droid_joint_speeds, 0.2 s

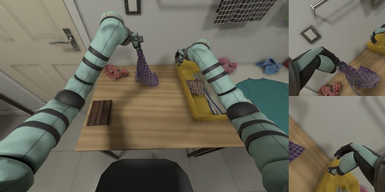R joints 57 34 -22 82 50 -81 49, 686 -203 166, 24 2 -97, 97 9 24, 38, tips 13 14 104, 18 64 105, 4 64 105. L joints 68 19 -21 88 58 -100 71, 636 28 270, 20 -27 -94, -97 11 -23, 0, tips 14 -39 102, 17 -45 104, 4 -46 104. Torso joints 236. Base. Head 0 46. Camera 141 0 552, 59 0 -80, 0 -100 0

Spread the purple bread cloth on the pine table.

[0.03, 0.01, 0.01, 0.00, 0.08, -0.09, 0.02, 0.53, 0.000, 0.000, 0.000, 0.000, 0.000, 0.000, 0.000, 0.000, 0.000, 0.00, 0.00, 0.01, 0.03, 0.01, -0.03, 0.02, 1.00, 0.000, 0.000, 0.000, 0.000, 0.000, 0.000, 0.000, 0.000, 0.000, -0.002, 0.000, 0.000, 0.00, 0.00, 0.00]
